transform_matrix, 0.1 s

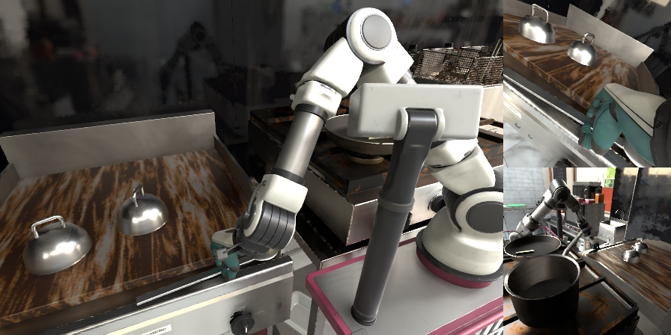R 436 439 -5, 0 15 -99, 99 16 3, 6, tips 18 32 107, 18 60 108, 7 45 63, -10 43 56. Camera -6 533 497, 83 -32 -46, -36 -93 -1
matrix: -0.165 0.986 0.001 0.436 0.975 0.163 0.150 0.439 0.148 0.026 -0.989 -0.005; gripper: 0.006; thumb: 0.018 0.032 0.107; index: 0.018 0.060 0.108; middle: 0.007 0.045 0.063; ring: -0.010 0.043 0.056

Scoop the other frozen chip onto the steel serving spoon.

matrix: -0.165 0.986 0.007 0.436 0.979 0.163 0.119 0.439 0.117 0.026 -0.993 -0.003; gripper: 0.000; thumb: 0.018 0.042 0.102; index: 0.020 0.050 0.103
